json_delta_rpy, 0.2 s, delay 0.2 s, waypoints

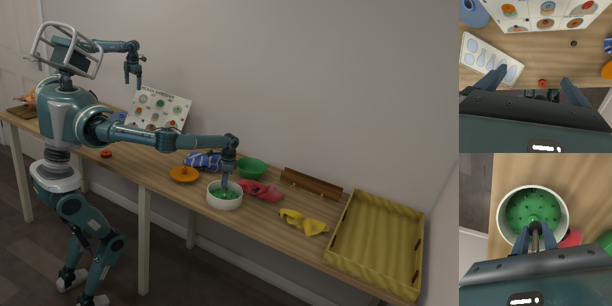R 469 -579 96, -1 0 -100, 66 75 0, 26. L 448 173 338, 0 0 -100, 0 -100 0, 110. Base. Camera -538 -1460 941, 67 58 -46, 70 -70 13

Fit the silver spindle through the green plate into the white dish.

{"right": {"position": {"x": -1.7, "y": -10.7, "z": -15.7}, "rotation": {"roll": -0.6, "pitch": 0.1, "yaw": 0.7}, "grip": 0.01}, "left": {"position": {"x": 0.5, "y": 0.6, "z": -0.3}}, "base": {"forward": 0.0, "left": 0.2, "turn_left": 0.0}}
